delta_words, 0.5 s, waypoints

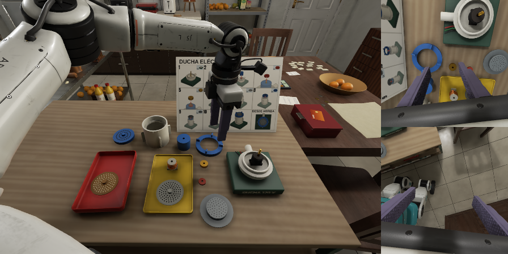R 391 106 -24, 0 100 0, 89 0 -45, 128. L 85 365 411, 0 100 0, 21 0 -98, 63. Base. Head 27 41. Camera 509, 0 66 76, 100 0 0

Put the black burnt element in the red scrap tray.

R right 0 tipaway 0 L right 116 up 7 near 65 cw 3 B500500500
